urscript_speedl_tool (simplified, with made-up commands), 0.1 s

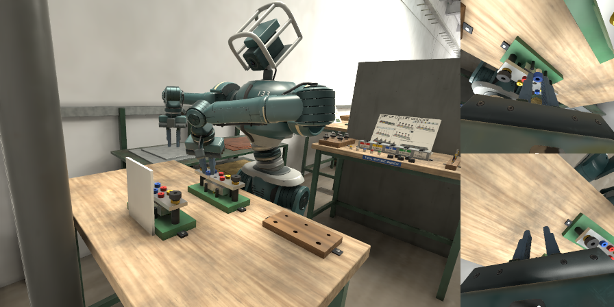R -230 236 1043, 1 100 -1, 100 -1 -2, 26. L -58 256 777, 11 91 41, -97 0 26, 18. Base. Camera 402, 1 25 97, 100 -5 0

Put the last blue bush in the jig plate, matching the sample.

right: speedl(in_tool([0.000, 0.000, 0.000, 0.00, 0.00, 0.00]), a=5)
right: rq_move(195)
left: speedl(in_tool([-0.207, 0.044, 0.097, 0.29, -0.06, 0.60]), a=5)
left: rq_move(255)
set_base([0.000, 0.000, 0.00])
